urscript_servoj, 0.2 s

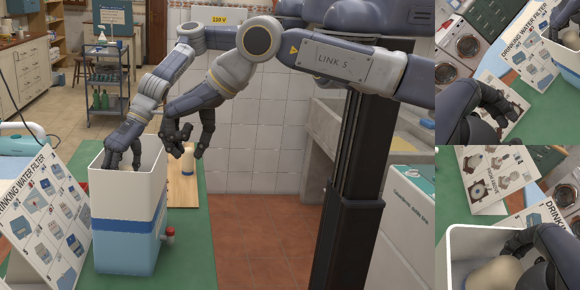R joints 16 83 -109 78 68 -36 31, 543 40 283, 0 -1 -100, 71 71 0, 46, tips 15 16 125, 24 77 126, 6 77 126, -10 41 66, -21 39 59. L joints 98 93 -77 118 98 -63 1, 391 325 470, 0 -1 -100, -94 35 0, 20, tips 15 -30 124, 24 -65 126, 6 -65 126, -10 -40 66, -21 -39 59. Torso joints 820. Base. Camera 418 972 740, -11 -92 -37, -99 10 6
servoj([0.2867, 1.4546, -1.9024, 1.3678, 1.1788, -0.6315, 0.5337]) # right
rq_move(134) # right
set_thumb([0.015, 0.016, 0.125]) # right
set_index([0.024, 0.077, 0.126]) # right
set_middle([0.006, 0.077, 0.126]) # right
set_ring([-0.010, 0.041, 0.066]) # right
set_little([-0.021, 0.039, 0.059]) # right
servoj([1.7148, 1.6168, -1.3500, 2.0660, 1.7141, -1.0947, 0.0181]) # left
rq_move(203) # left
set_thumb([0.015, -0.030, 0.124]) # left
set_index([0.024, -0.065, 0.126]) # left
set_middle([0.006, -0.065, 0.126]) # left
set_ring([-0.010, -0.040, 0.066]) # left
set_little([-0.021, -0.039, 0.059]) # left
set_torso([0.820])
set_base([0.000, 0.000, 0.0000])

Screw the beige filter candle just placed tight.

servoj([0.2848, 1.4671, -1.9178, 1.3612, 1.2141, -0.6072, 0.5070]) # right
rq_move(177) # right
set_thumb([0.015, 0.016, 0.124]) # right
set_index([0.023, 0.077, 0.125]) # right
set_middle([0.006, 0.077, 0.125]) # right
servoj([1.7160, 1.6176, -1.3489, 2.0678, 1.7145, -1.0950, 0.0189]) # left
rq_move(202) # left
set_base([0.000, 0.000, 0.0002])
